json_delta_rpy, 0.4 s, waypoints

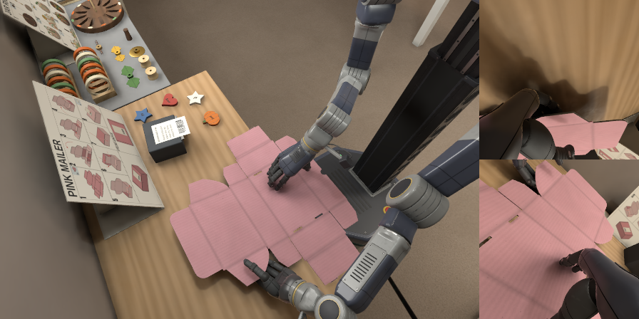R 428 -22 16, -4 -3 -100, 100 -1 -4, 96, tips 15 -12 123, 21 105 124, 3 114 123, -13 107 122, -28 104 102. L 682 141 62, 39 -92 0, 0 0 100, 50, tips 15 -15 124, 21 -79 126, 4 -80 126, -12 -80 122, -28 -83 108. Base. Camera 728 247 832, -21 -44 -87, -87 50 -5

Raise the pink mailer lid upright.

{"right": {"position": {"x": -6.2, "y": -2.1, "z": -16.9}, "rotation": {"roll": -0.3, "pitch": 4.8, "yaw": 0.3}, "grip": 0.96, "thumb": {"thumb_x": 0.1, "thumb_y": 0.0, "thumb_z": 0.3}, "index": {"index_x": 0.6, "index_y": 2.4, "index_z": -0.9}, "middle": {"middle_x": 3.2, "middle_y": -22.5, "middle_z": 5.7}, "ring": {"ring_x": 0.0, "ring_y": -0.1, "ring_z": 0.0}}, "left": {"position": {"x": -3.3, "y": -3.0, "z": 0.9}, "rotation": {"roll": 1.0, "pitch": -3.0, "yaw": -1.3}, "grip": 0.54, "thumb": {"thumb_x": 0.0, "thumb_y": 0.1, "thumb_z": 0.0}, "index": {"index_x": 0.0, "index_y": 0.6, "index_z": 0.0}, "middle": {"middle_x": -0.8, "middle_y": -4.5, "middle_z": -0.1}, "ring": {"ring_x": 0.0, "ring_y": 0.5, "ring_z": -0.1}, "little": {"little_x": 0.0, "little_y": 4.4, "little_z": 1.2}}, "base": {"forward": 0.4, "left": 0.3, "turn_left": 0.0}}
